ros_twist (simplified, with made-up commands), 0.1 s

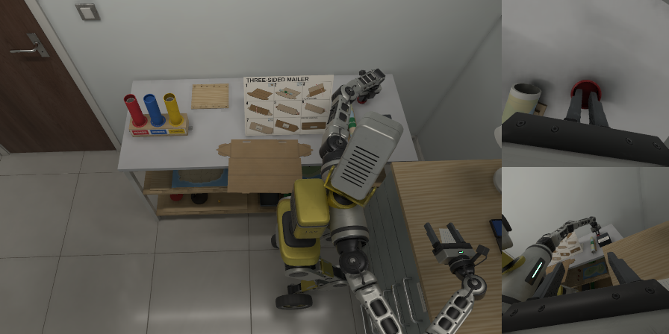R 339 -123 374, -9 97 -21, 97 4 -24, 80. L 345 723 18, -4 17 -98, 98 20 0, 14. Base. Camera -298 -507 1508, 2 49 -87, 100 -4 0

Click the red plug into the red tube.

right_twist: {linear: {x: 0.000, y: 0.000, z: 0.000}, angular: {x: 0.00, y: 0.00, z: 0.00}}
right_gripper: {position: 0.080}
left_twist: {linear: {x: 0.019, y: -0.098, z: -0.006}, angular: {x: -0.49, y: -0.08, z: 0.00}}
left_gripper: {position: 0.014}
cmd_vel: {linear: {x: 0.000, y: 0.000}, angular: {z: 0.00}}
